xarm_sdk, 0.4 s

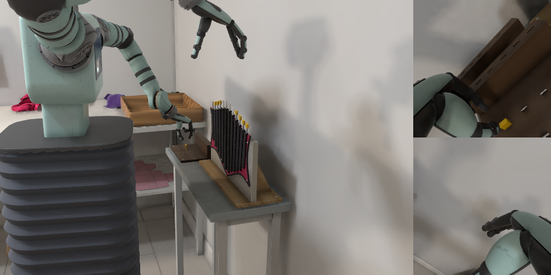R 359 -334 483, 0 0 -100, 100 0 0, 81, tips 13 -10 103, 18 89 104, 3 90 105. L 365 487 47, 8 1 -100, -98 -20 -8, 10, tips 13 -23 104, 13 -55 105, 6 -36 62. Base. Camera 201 -1250 581, 14 95 -29, 99 -15 0
right.set_servo_cartesian([358.9, -333.6, 483.3, -179.9, -0.1, 90.0])
right.set_gripper_position(850)
right.move_thumb(12.6, -10.4, 103.3)
right.move_index(17.8, 89.0, 104.3)
right.move_middle(3.4, 89.6, 105.3)
left.set_servo_cartesian([365.3, 487.3, 46.7, -175.2, -0.2, -78.5])
left.set_gripper_position(107)
left.move_thumb(12.7, -22.9, 104.0)
left.move_index(12.7, -55.0, 104.9)
left.move_middle(5.7, -36.4, 61.8)
base.move(0.0, 0.0, 0.0)

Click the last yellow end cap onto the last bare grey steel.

right.set_servo_cartesian([358.9, -333.9, 483.2, -179.9, -0.1, 90.0])
right.move_thumb(12.6, -10.3, 103.3)
left.set_servo_cartesian([365.6, 486.6, 44.3, -175.1, -0.1, -78.4])
left.set_gripper_position(105)
left.move_thumb(12.6, -23.0, 104.1)
left.move_index(12.8, -54.0, 104.8)
left.move_middle(5.6, -36.4, 62.0)
base.move(0.0, -0.1, 0.0)
